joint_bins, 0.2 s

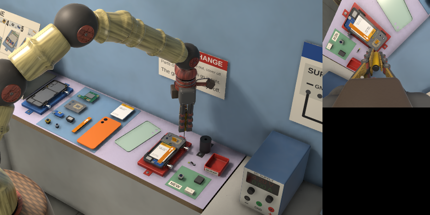R joints 17 30 26 72 1 51 -154, 687 -191 105, 2 1 -100, 68 73 2, 15. Torso joints 248. Camera -438 -1000 1280, 61 49 -62, 63 -78 0

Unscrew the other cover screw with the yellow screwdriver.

128 128 128 128 127 129 105 0 128
